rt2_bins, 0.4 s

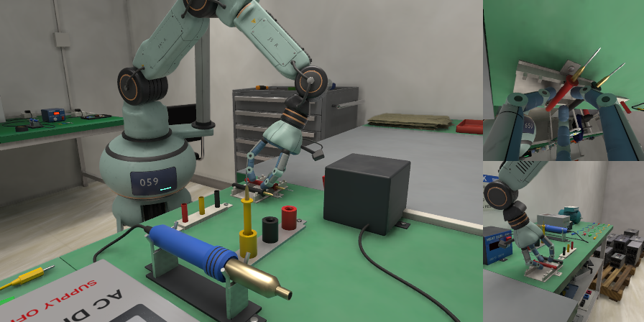R 407 221 32, -9 -47 -88, 46 -80 38, 28, tips 0 -22 147, 19 11 147, -19 11 147. Base. Camera 1110 -83 288, -91 33 -26, 35 94 -3

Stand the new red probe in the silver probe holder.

0 128 128 126 128 128 128 214 128 132 128 124 126 128 131 126 128 128 128 128
